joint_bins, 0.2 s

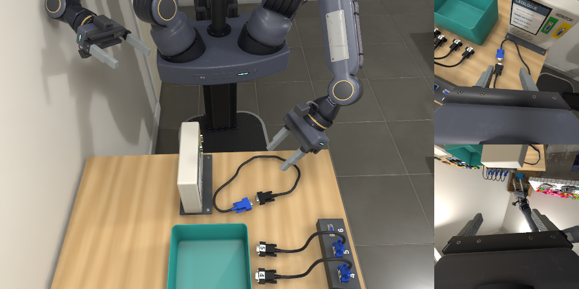R joints 48 -6 2 128 64 74 27, 363 -252 1131, 63 73 -27, -77 54 -34, 110. L joints -15 48 -28 86 55 52 65, 578 90 947, 20 -64 -74, -96 -28 -1, 58. Torso joints 535. Camera 1044 -85 1632, -61 3 -79, 10 99 -4

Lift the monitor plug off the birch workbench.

128 128 128 128 128 128 128 255 126 161 127 91 120 131 147 134 128
